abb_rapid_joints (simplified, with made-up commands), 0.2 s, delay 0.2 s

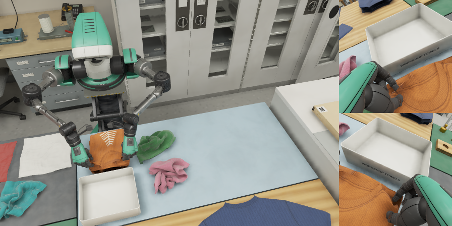R joints 119 30 -105 74 94 -54 49, 684 -69 870, -17 29 -94, 99 5 -16, 11, tips 15 29 125, 15 65 126, 7 44 74, -10 40 66, -21 39 59. L joints 112 35 -94 79 83 -60 57, 683 96 871, -13 -30 -94, -99 -6 15, 0, tips 15 -36 123, 16 -58 124, 7 -43 69, -10 -40 61, -21 -40 55. Torso joints 134. Base. Camera 1578 188 2077, -69 12 -71, 18 98 -1
T_ROB_R: MoveAbsJ [118.5,30.2,-104.5,74.2,94.5,-54.0,49.1], v10, fine, tool0;
T_ROB_R: g_MoveTo 10.6;
T_ROB_R: Set_thumb [15.1,28.9,124.6];
T_ROB_R: Set_index [15.2,65.3,125.7];
T_ROB_R: Set_middle [6.6,43.7,73.6];
T_ROB_R: Set_ring [-9.6,40.1,65.7];
T_ROB_R: Set_little [-21.5,39.3,59.4];
T_ROB_L: MoveAbsJ [112.3,35.3,-94.3,78.6,82.7,-60.3,56.8], v10, fine, tool0;
T_ROB_L: g_MoveTo 0.2;
T_ROB_L: Set_thumb [15.2,-35.6,122.8];
T_ROB_L: Set_index [16.0,-58.2,123.7];
T_ROB_L: Set_middle [6.5,-43.5,68.7];
T_ROB_L: Set_ring [-9.8,-40.0,61.1];
T_ROB_L: Set_little [-20.9,-39.9,55.2];
Set_torso [133.8];
Set_base [0.0,0.0,0.0];

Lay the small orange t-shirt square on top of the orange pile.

T_ROB_R: MoveAbsJ [118.6,30.2,-104.5,74.4,94.4,-54.1,49.2], v10, fine, tool0;
T_ROB_R: g_MoveTo 0.0;
T_ROB_R: Set_thumb [15.5,38.4,122.2];
T_ROB_R: Set_index [16.7,55.6,123.2];
T_ROB_R: Set_middle [6.7,43.4,73.0];
T_ROB_R: Set_ring [-9.6,40.1,64.7];
T_ROB_R: Set_little [-21.5,39.3,58.4];
T_ROB_L: MoveAbsJ [112.3,35.5,-94.3,78.8,82.7,-60.3,56.8], v10, fine, tool0;
T_ROB_L: g_MoveTo 6.0;
T_ROB_L: Set_thumb [15.1,-31.8,124.6];
T_ROB_L: Set_index [15.6,-62.3,125.6];
T_ROB_L: Set_middle [6.6,-43.1,74.1];
T_ROB_L: Set_ring [-9.7,-41.2,65.4];
T_ROB_L: Set_little [-20.9,-38.7,60.1];
